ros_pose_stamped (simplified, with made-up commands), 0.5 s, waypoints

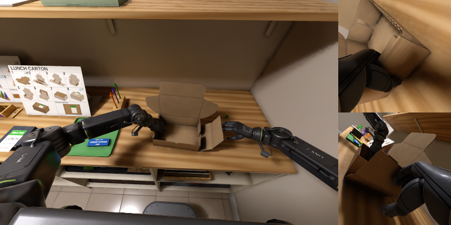R 454 -255 91, 21 52 -83, 35 75 56, 50, tips 13 8 104, 18 71 105, 3 71 105, -10 71 102, -23 73 91. L 495 97 26, 28 15 -95, 4 98 17, 3, tips 12 -38 103, 18 -53 103, 4 -54 103, -11 -54 101, -23 -55 91. Base. Head 3 50. Camera 127 4 631, 64 3 -77, 5 -100 0
right_pose: {position: {x: 0.4538, y: -0.2551, z: 0.0910}, orientation: {x: 0.205, y: 0.933, z: 0.290, w: 0.050}}
right_gripper: {position: 0.0497}
right_thumb: {thumb_x: 0.0127, thumb_y: 0.0084, thumb_z: 0.1044}
right_index: {index_x: 0.0177, index_y: 0.0705, index_z: 0.1054}
right_middle: {middle_x: 0.0034, middle_y: 0.0710, middle_z: 0.1052}
right_ring: {ring_x: -0.0105, ring_y: 0.0711, ring_z: 0.1021}
right_little: {little_x: -0.0233, little_y: 0.0727, little_z: 0.0914}
left_pose: {position: {x: 0.4945, y: 0.0970, z: 0.0263}, orientation: {x: 0.034, y: 0.986, z: 0.080, w: 0.140}}
left_gripper: {position: 0.0032}
left_thumb: {thumb_x: 0.0125, thumb_y: -0.0375, thumb_z: 0.1034}
left_index: {index_x: 0.0175, index_y: -0.0529, index_z: 0.1029}
left_middle: {middle_x: 0.0037, middle_y: -0.0538, middle_z: 0.1025}
left_ring: {ring_x: -0.0107, ring_y: -0.0538, ring_z: 0.1011}
left_little: {little_x: -0.0225, little_y: -0.0552, little_z: 0.0913}
base: {forward: 0.0000, left: 0.0000, turn_left: 0.000}
head: {pan: 0.053, tilt: 0.872}

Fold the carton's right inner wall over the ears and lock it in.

right_pose: {position: {x: 0.4642, y: -0.2005, z: 0.1015}, orientation: {x: 0.139, y: 0.932, z: 0.326, w: 0.071}}
right_gripper: {position: 0.0502}
right_thumb: {thumb_x: 0.0129, thumb_y: 0.0088, thumb_z: 0.1044}
right_index: {index_x: 0.0177, index_y: 0.0698, index_z: 0.1053}
right_ring: {ring_x: -0.0105, ring_y: 0.0716, ring_z: 0.1021}
right_little: {little_x: -0.0233, little_y: 0.0728, little_z: 0.0914}
left_pose: {position: {x: 0.4944, y: 0.0963, z: 0.0178}, orientation: {x: 0.034, y: 0.987, z: 0.084, w: 0.136}}
left_gripper: {position: 0.0000}
left_thumb: {thumb_x: 0.0198, thumb_y: -0.0750, thumb_z: 0.0744}
left_index: {index_x: 0.0170, index_y: -0.0367, index_z: 0.0968}
left_middle: {middle_x: 0.0036, middle_y: -0.0474, middle_z: 0.1007}
left_ring: {ring_x: -0.0104, ring_y: -0.0502, ring_z: 0.1003}
left_little: {little_x: -0.0229, little_y: -0.0555, little_z: 0.0913}
base: {forward: 0.0003, left: -0.0007, turn_left: 0.000}
head: {pan: 0.050, tilt: 0.871}
